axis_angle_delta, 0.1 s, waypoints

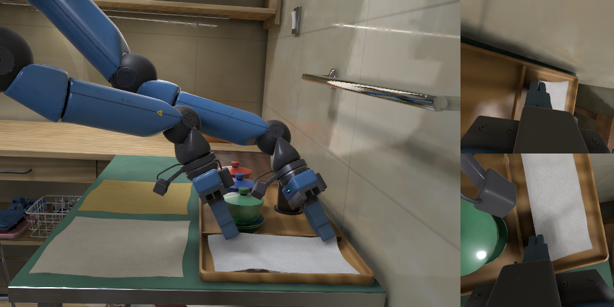R 580 218 834, 49 2 -87, 39 -90 20, 2. L 752 299 832, 61 -25 -75, 34 -78 53, 2. Base. Camera 823 -525 1159, -31 92 -22, 94 33 6

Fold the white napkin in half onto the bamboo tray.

right position: 0.0 -0.1 0.0; rotation: 0.36 0.81 0.46 0.2; gripper: 1.6
left position: 0.0 -0.1 0.1; rotation: 1.00 -0.06 0.00 0.3; gripper: 1.6
base: 0.0 0.0 0.0
